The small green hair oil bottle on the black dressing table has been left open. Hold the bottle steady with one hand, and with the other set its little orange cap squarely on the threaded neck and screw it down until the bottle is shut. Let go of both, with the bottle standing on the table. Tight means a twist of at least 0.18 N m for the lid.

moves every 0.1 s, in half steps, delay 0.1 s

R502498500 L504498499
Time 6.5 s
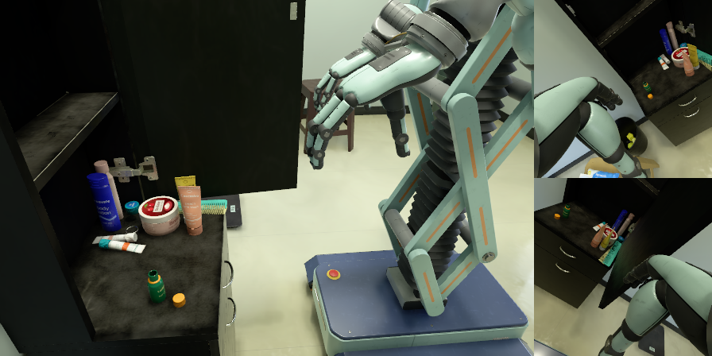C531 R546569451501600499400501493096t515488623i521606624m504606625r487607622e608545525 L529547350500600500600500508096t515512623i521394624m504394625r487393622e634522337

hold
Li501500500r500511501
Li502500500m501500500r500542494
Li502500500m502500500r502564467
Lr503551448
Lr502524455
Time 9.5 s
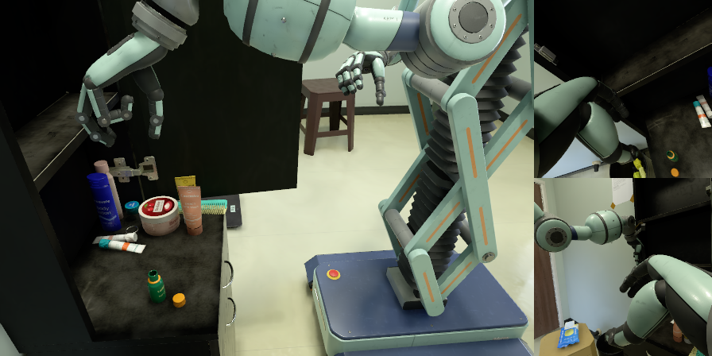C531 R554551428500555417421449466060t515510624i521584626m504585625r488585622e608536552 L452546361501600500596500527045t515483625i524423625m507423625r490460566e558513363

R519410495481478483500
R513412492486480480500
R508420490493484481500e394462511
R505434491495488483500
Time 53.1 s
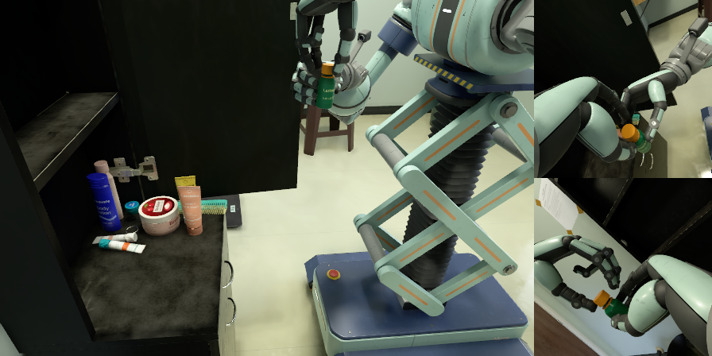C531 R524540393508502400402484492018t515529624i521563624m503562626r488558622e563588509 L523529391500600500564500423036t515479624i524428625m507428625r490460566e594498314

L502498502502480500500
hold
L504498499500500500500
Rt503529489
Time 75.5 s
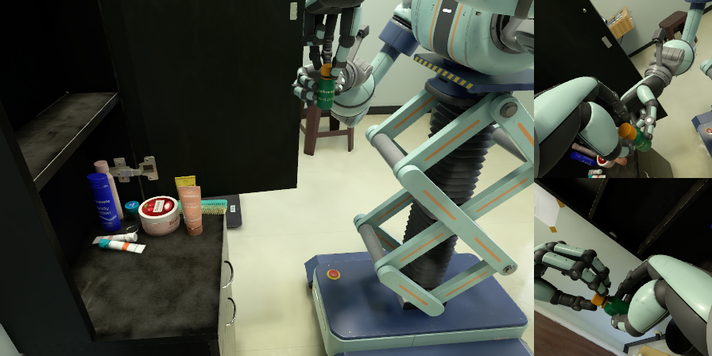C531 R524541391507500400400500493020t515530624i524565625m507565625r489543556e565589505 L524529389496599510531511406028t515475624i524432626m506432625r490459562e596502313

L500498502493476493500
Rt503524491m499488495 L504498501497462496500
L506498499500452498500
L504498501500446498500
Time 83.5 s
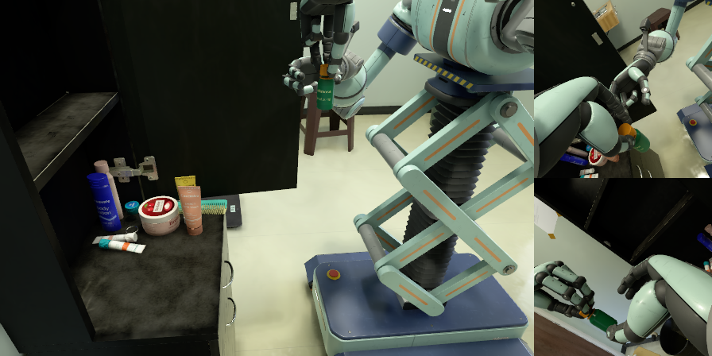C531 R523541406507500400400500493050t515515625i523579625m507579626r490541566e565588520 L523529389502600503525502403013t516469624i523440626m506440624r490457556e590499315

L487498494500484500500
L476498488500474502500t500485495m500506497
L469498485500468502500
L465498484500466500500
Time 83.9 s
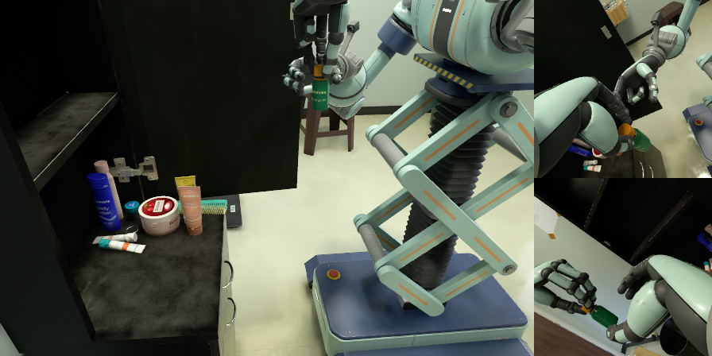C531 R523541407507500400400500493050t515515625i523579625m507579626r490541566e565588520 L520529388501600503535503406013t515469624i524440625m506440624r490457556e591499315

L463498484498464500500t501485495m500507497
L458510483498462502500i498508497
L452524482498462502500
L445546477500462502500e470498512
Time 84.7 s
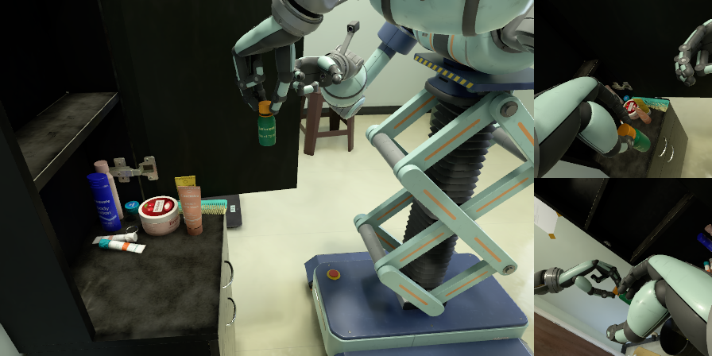C531 R523541406507500400400500493050t515515625i523579625m507579626r490541566e565588520 L497543379499600503579503439013t514469624i523440625m506440624r490457556e586500317

L434580473498464502500e442510527
L434580473498464502500e437510532
L434580473498464502500e431514537
L434580473500464502500
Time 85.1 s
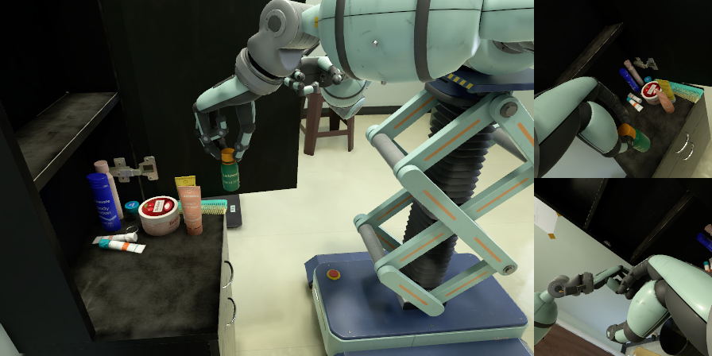C531 R523541406507500400400500493050t515515625i523579625m507579626r490541566e565588520 L482561373498600502593503462013t514469624i523440625m506440624r490457556e578502320

L435580475498464502500
L435580475498464502500
L435578475498464502500
L437580475498464502500
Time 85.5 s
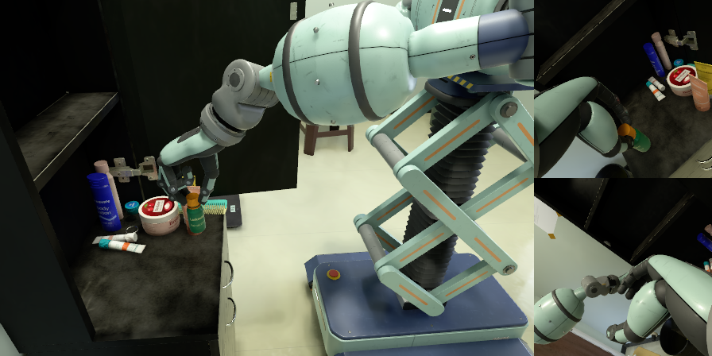C531 R523541406507500400400500493050t515515625i523579625m507579626r490541566e565588520 L466578368497600502599503489013t514469624i523440625m506440624r490457556e565507327

L439580476498466502500e425550570
L448582481498474502500
L459580485498484502500
L474574490
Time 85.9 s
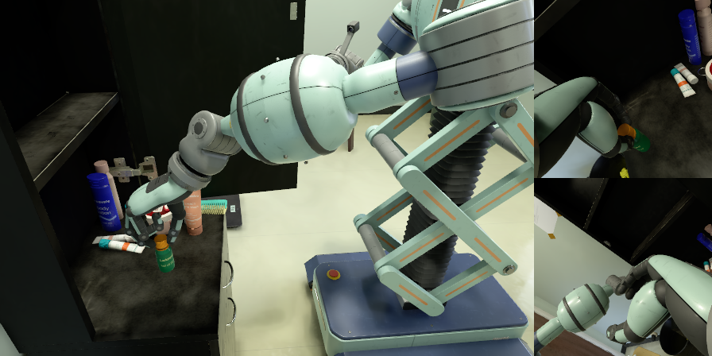C531 R523541406507500400400500493050t515515625i523579625m507579626r490541566e565589520 L452596362497600501599503513013t514469624i523440625m506440624r490457556e553516338

L484562493
L493542497
L502520500
L507508503
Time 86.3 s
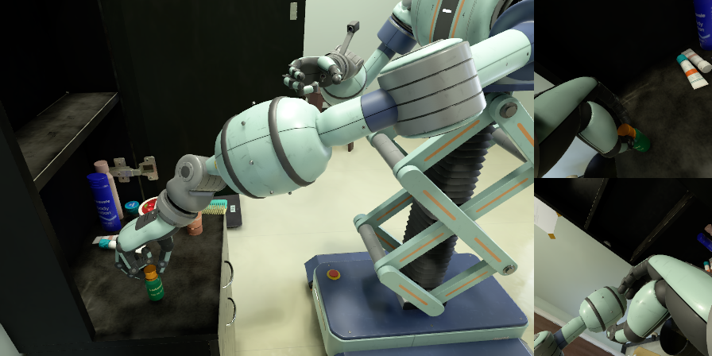C531 R523541406507500400400500493050t515515625i523579625m507579626r490541566e565589520 L447610360496600500599503516013t514469624i523440625m506440624r490457556e548526346

L509504503
L509506503
L507506503
L507504503
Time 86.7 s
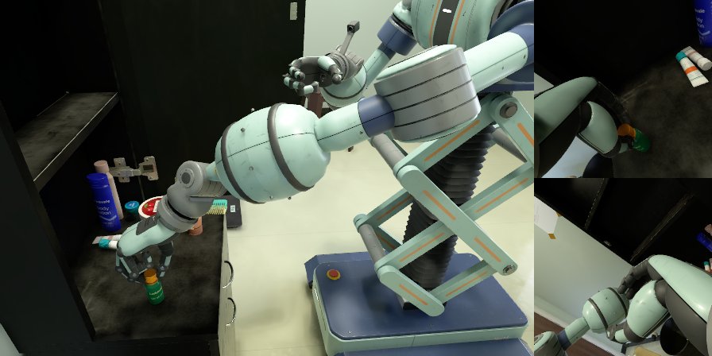C531 R523541406507500400400500493050t515515625i523579625m507579626r490541566e564588520 L447612360496600500599504516013t514469624i523440625m506440624r490457556e548527346

hold
hold
Lt501486496i499507498m500506498
L509496503t500493498i500503499m500503499
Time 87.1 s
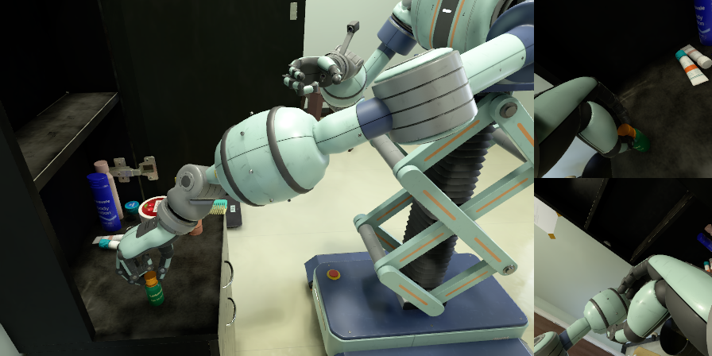C531 R523541406507500400400500493050t515515625i523579625m507579626r490541566e564589520 L447613360496600500599504516013t514469624i523440625m506440624r490457556e548528347

Lt500501500i500499500m500500499
Lm500499500
Lt500501500
Li500499500m500499500
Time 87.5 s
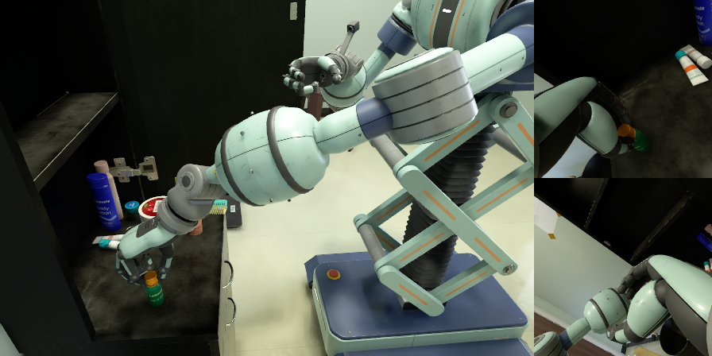C531 R523541406507500400400500493050t515515625i523579625m507579626r490541566e565589520 L447613360496600500599504516017t514470624i523439625m506438624r490457556e548528347

Lt500502500i500498500m500498500
Lt500506500i500493500m500494500r500501502
Lt501509500i500489500m500490500r500501505
Lt501506500i500491500m500492500r500502506
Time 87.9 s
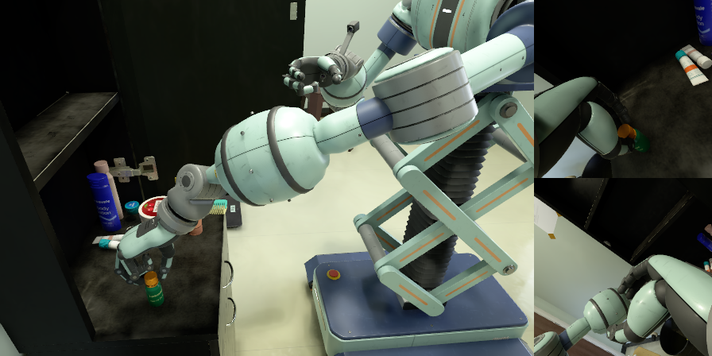C531 R523541406507500400400500493050t515515625i523579625m507579626r490541566e565589520 L447613360496600500599504516022t514473624i523436625m506435625r490458556e548528347

Lr500502506
Lr500501505
hold
L509484503t500504500i500497500m500496500r500500502
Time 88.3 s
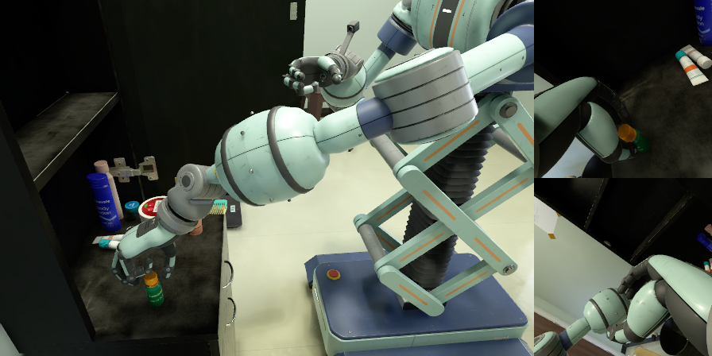C531 R523541406507500400400500493050t515515625i523579625m507579626r490541566e565589520 L447613360496600500599504516036t515479624i523427625m506428625r490460564e548528347

L509468503t500507500i500493500m500493500
L509448503r500500501e491478508
L513436502
L527428505500498498500
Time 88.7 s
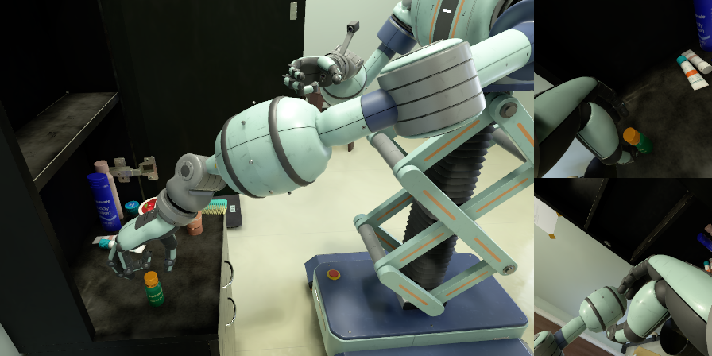C531 R523541406507500400400500493050t515515625i523579625m507579626r490541566e565588520 L447607360496600500599504516047t515484624i523422625m506422625r490460566e548524345

L554434509499498496500
L565438511501500496500
L563446509501500494500
L550458509
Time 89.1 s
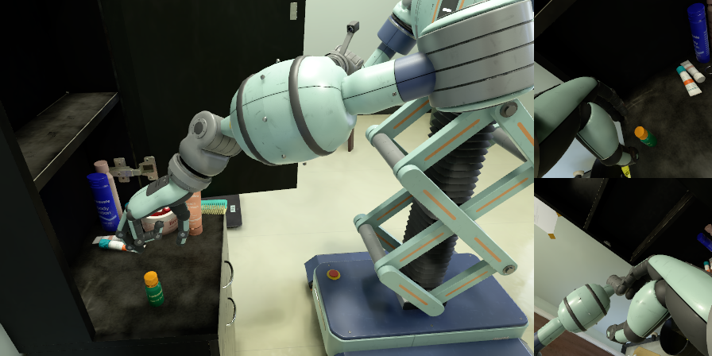C531 R523541406507500400400500493050t515515625i523579625m507579626r490541566e565588520 L456593362497600500599503516050t515485624i523421625m506421625r490460566e555514336

L540468509499500496500e507484495
L527480505e495490505
hold
hold
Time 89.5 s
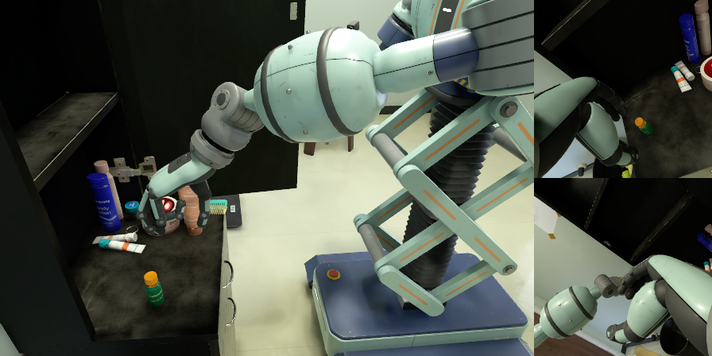C531 R523541407507500400400500493050t515515625i523579625m507579626r490541566e565588520 L464586363500600500599501516050t515485624i523421625m506421625r490460566e561509331

hold
hold
hold
hold
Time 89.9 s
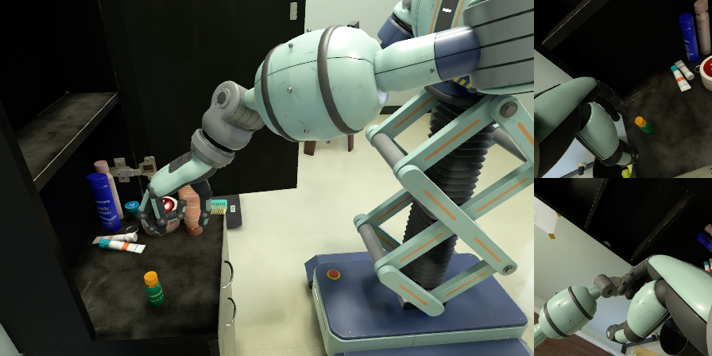C531 R523541406507500400400500493050t515515625i523579625m507579626r490541566e565588520 L464586363500600500599500516050t515485624i523421625m506421625r490460566e561509331

hold
hold
hold
hold
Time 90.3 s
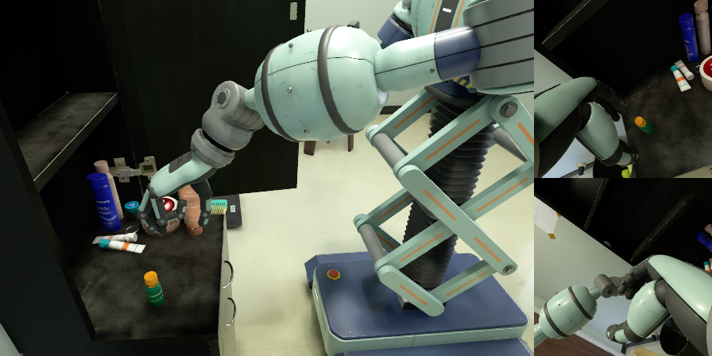C531 R523541406507500400400500493050t515515625i523579625m507579626r490541566e565588520 L464586363500600500599500516050t515485624i523421625m506421625r490460566e561509331

hold
hold
hold
hold
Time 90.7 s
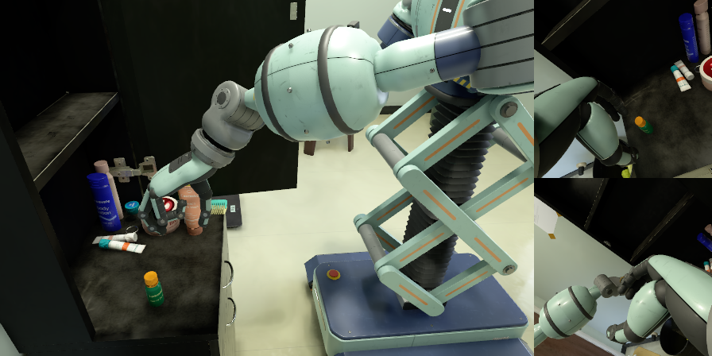C531 R523541406507500400400500493050t515515625i523579625m507579626r490541566e565588520 L464586363500600500599500516050t515485624i523421625m506421625r490460566e561509331

hold
hold
hold
hold
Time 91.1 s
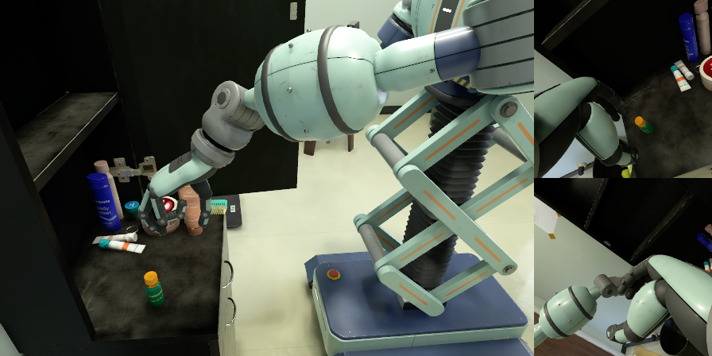C531 R523541406507500400400500493050t515515625i523579625m507579626r490541566e565588520 L464586363500600500599500516050t515485624i523421625m506421625r490460566e561509331

done
